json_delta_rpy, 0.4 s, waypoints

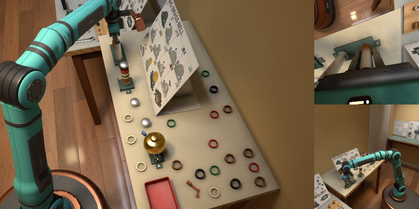R 686 419 52, 0 0 -100, 41 91 0, 33. Camera 266 -535 959, 33 48 -81, 82 -57 0

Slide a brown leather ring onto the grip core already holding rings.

{"arm": {"position": {"x": -0.1, "y": -0.5, "z": -5.8}, "rotation": {"roll": -0.1, "pitch": -0.3, "yaw": 0.0}, "grip": 0.21}}
